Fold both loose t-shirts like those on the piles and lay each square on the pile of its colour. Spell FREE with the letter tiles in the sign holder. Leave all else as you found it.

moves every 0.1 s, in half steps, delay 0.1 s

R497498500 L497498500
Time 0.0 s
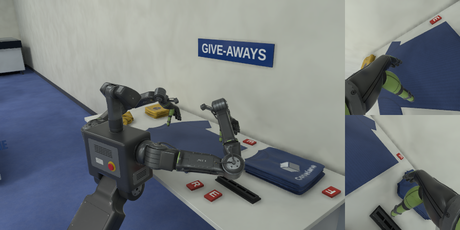C520 R558661586499600499561501579096t515488623i521606624m504606625r487607622l472604602e550658507 L491664658500600501439500420096t515512623i521394624m504394625r487393622l472396602e408640662

R497492500 L497492500
R497478500e502482501 L498478499e503480500
R496460499e500464500 L497462498e500464500
R497452498e500456497 L496454499e500456500
R497460498e500460497 L496460499e500462500
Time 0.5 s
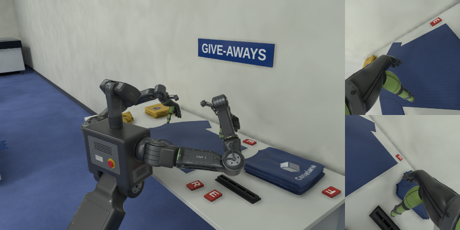C520 R558655586499600499561501579096t515488623i521606624m504606625r487607622l472604602e550654508 L491658658500600501439500420096t515512623i521394624m504394625r487393622l472396602e408636662

R497472500e500472497 L497474500e500474500
hold
hold
hold
hold
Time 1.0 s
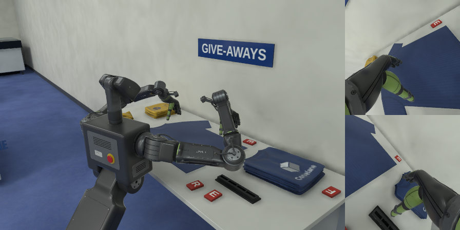C520 R559651586499600499561501579096t515488623i521606624m504606625r487607622l472604602e550648507 L491655658499600501439500420096t515512623i521394624m504394625r487393622l472396602e407630662

hold
B501501498
B506507492
R497498500 B513515481
B521524469
B528532459
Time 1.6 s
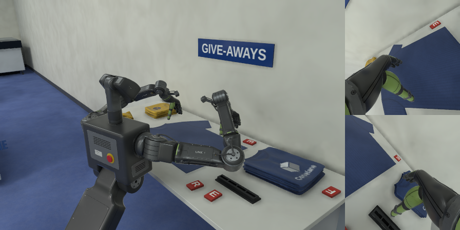C520 R559651585499600500563501578096t515488623i521606624m504606625r487607622l472604602e548648508 L494654659500600501437501422096t515512623i521394624m504394625r487393622l472396602e410630667

L498500506 B535539451
B540543444
B543546439
B544548436
B544548437
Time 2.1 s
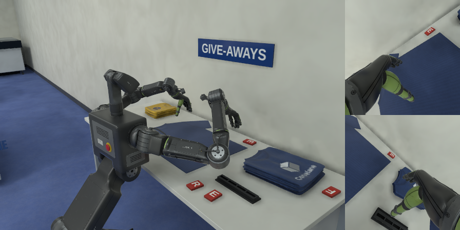C520 R560651588499600499576501565096t515488623i521606624m504606625r487607622l472604602e535648513 L510654673500600501424500435096t515512623i521394624m504394625r487393622l472396602e429630695

B543546439
B540543444
B535538450
B529532458
B522525467
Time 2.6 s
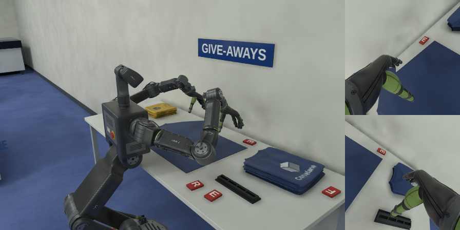C520 R562651590499600499589501546096t515488623i521606624m504606625r487607622l472604602e521648521 L532654684500600501412500453096t515512623i521394624m504394625r487393622l472396602e458630722

B514517478
B506508490
hold
hold
hold
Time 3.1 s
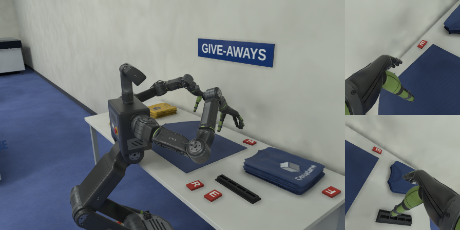C520 R562651590499600500592501540096t515488623i521606624m504606625r487607622l472604602e517648524 L539654686500600501408500460096t515512623i521394624m504394625r487393622l472396602e468630729

hold
hold
hold
hold
hold
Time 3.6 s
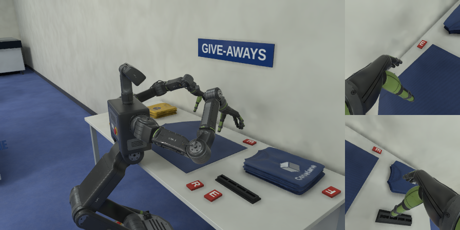C520 R563651590499600500592501540096t515488623i521606624m504606625r487607622l472604602e517648524 L539654685500600501408500460096t515512623i521394624m504394625r487393622l472396602e468630729

hold
R513508537500498500500t500502501i500498501m500498500r500498500l500499501 L498506543500498500500t500498501i500502501m500502500r500502500l500501501
R529518571500496500500t500507502i500497501r500496500l500497502 L500516584500496500500t500493502i500503501r500504500l500503502
R535524588t500503501i500497501m500496500 L501522603t500497501i500503501m500504500
R534524582498496499500t500511503i500493502m500495501r500496500l500497502 L501522597498496499500t500490503i500507502m500505501r500504500l500503502
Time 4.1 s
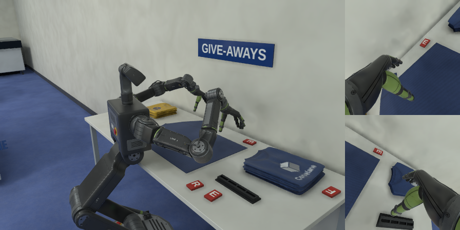C520 R566653597499600500591501541096t515491624i521604625m504605625r488604622l472603603e521649530 L539656693500600501409500458096t515509624i521396625m504395625r488396622l472397603e464632733

R532524575501496498500t500501500i500497500m500496500 L501520590t500499500i500503500m500504500
R531526570501496498500t500508501i500497501m500499500r500496500l500497501 L500520584500496500500t500492502i500503501m500501500r500504500l500503501
R529528569501496498500t500499499i500500499m500497500 L501522583500494500500t500501499i500500499m500503500
R529528569501496498500t500506501i500496501r500496500l500498501 L501524583t500493501i500504501r500504500l500502501
R529528566501496498500t501521501i500487501m500493500 L501526580501496498500t500479501i500512501m500506500
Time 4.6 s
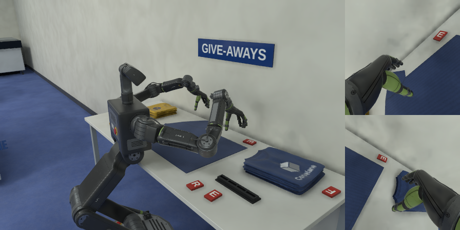C520 R575661617499600500589501545085t515499626i521599626m504600626r488599622l472598605e529652547 L540662718500600500411500455086t515501626i521401626m504400626r488401622l472402605e453637742

R527530565501496498500t500500499i500499498m500496500r500496500l501497502 L502528576501494498500t500500499i500501498r500504500l500503502
R526530559501496498500t500494498i500504498m500497500l500499500 L502528571i500496497l500501500
R524530555501496498500t499491498i500505498m500497500r500496500l500497501 L503528567500496500500t500509498i500497497m500503500r500504500l501502501
R522532551500496497500t500501500m500499500l500498501 L504528562500496500500t500501499i500499499l500502501
R522532548500496497500t500514500i500493500m500496499r500496500l500498501 L503530560500496500500t500492500i500503500m500503499r500504500l500503501
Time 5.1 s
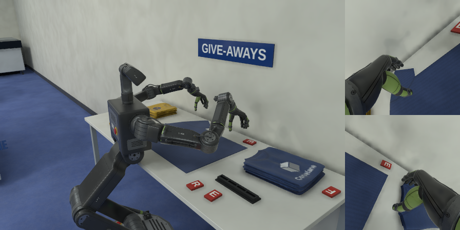C520 R583669634499600500588501548077t515501625i521594626m504593626r488593622l473593608e532654560 L541670739500600500412500452077t515499625i521408626m504407626r488407621l472406607e447641745

R521534545501496498500t500502500i500496500m500497500 L504532555501496498500t501476499i500512500m500507499
R520534544501496498500t500507500i500495500m500497500r500496500l500498501e501516546 L505530551501494498500t500497500i500504500m500505500r500504500l500503501
R518534540500496500500t501519498i500488500m500492500 L504532548t500499500i500502500m500504501l500502501
R517534537501496498500t500499500i500499500m500499500r500496500l500497501 L505532544500496500500t499508500r500503500l500503501
R516534532501496498500t500506499i500494500m500494500r500498500 L506532539500496500500m500501500
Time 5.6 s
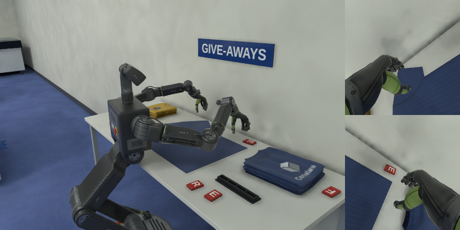C520 R589679647500600499586501552056t515515625i521585626m504587625r488588622l473590609e533657572 L542680754500600500414500448059t515488625i521415626m504414625r488412621l472410609e446644746

R515536531t499492500i500501500m500498500r500497500l499498500 L506534536501496498500t500502500i500499500r500503500l500503500
R514538528500498500500 L507536535t500495500i500502500m500502500
R513540527501496498500t500496500i500499500m500498500r500496500l500496499 L505538534500498500500t500498500i500503500m500503500r500503500l500502500
R513540527 L505540531500496500500t500490499i500505500m500504500
R512542524501498498500t500502500i500497500m500496500r500496500l501496500 L506540529t500499500i500503500r500503500l500502500
